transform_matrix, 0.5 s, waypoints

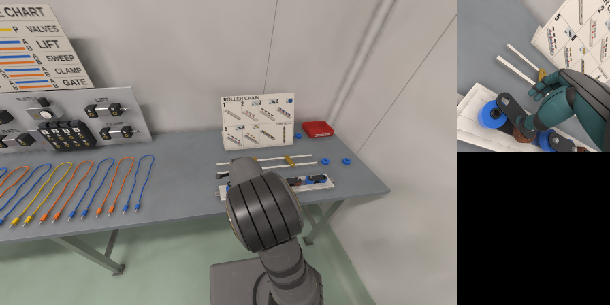R 479 46 71, -3 0 -100, 97 -23 -3, 38, tips 13 14 105, 18 65 106, 3 65 105. Base. Head -8 43. Camera 21 148 669, 72 -10 -68, -14 -99 0
matrix: 0.227 0.974 -0.030 0.479 0.974 -0.227 0.000 0.046 -0.007 -0.030 -1.000 0.071; gripper: 0.038; thumb: 0.013 0.014 0.105; index: 0.018 0.065 0.106; middle: 0.003 0.065 0.105
base: 0.000 0.000 0.000
head: -0.138 0.752

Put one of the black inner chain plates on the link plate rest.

matrix: 0.343 0.939 0.004 0.470 0.939 -0.343 -0.003 0.046 -0.001 0.005 -1.000 0.057; index: 0.018 0.066 0.106
